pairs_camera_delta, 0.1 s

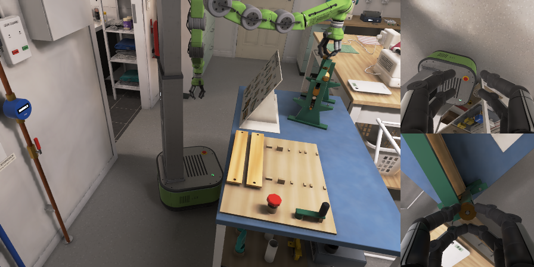R 680 -415 1468, -4 83 56, -61 -46 64, 18, tips 19 -16 145, 18 18 145, -18 5 141, -18 -5 140. L -25 -285 2133, -4 92 38, 91 -12 40, 40, tips 18 28 147, 18 -27 147, -18 -27 147, -18 27 147. Base. Camera 1574, 3 -82 -56

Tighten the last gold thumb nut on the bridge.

R: position x=+6 y=+2 z=-5 rotation rx=-0.7 ry=+23.3 rz=+15.5 grip=-15 thumb thumb_x=-1 thumb_y=+24 thumb_z=-12 index index_x=+0 index_y=-38 index_z=-22 middle middle_x=+0 middle_y=-22 middle_z=-13 ring ring_x=+0 ring_y=+21 ring_z=-13 | L: position x=+1 y=+0 z=+0 rotation rx=+0.0 ry=+0.0 rz=+0.1 grip=+1 thumb thumb_x=+0 thumb_y=+0 thumb_z=+0 index index_x=+0 index_y=+0 index_z=+0 middle middle_x=+0 middle_y=+0 middle_z=+0 ring ring_x=+0 ring_y=+0 ring_z=+0 | base forward=+0 left=+0 turn_left=+0.0
